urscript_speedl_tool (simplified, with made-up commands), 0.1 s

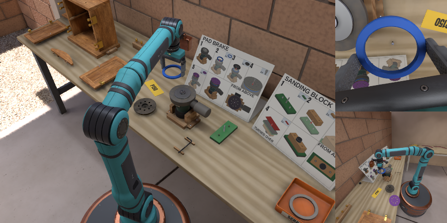R -20 860 1123, -1 100 0, -82 -1 57, 102. Base. Camera 1084, -4 71 70, 100 5 0

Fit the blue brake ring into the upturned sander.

speedl(in_tool([0.131, -0.185, 0.041, -0.02, 0.01, -0.17]), a=5)
rq_move(41)
set_base([0.000, 0.000, 0.00])
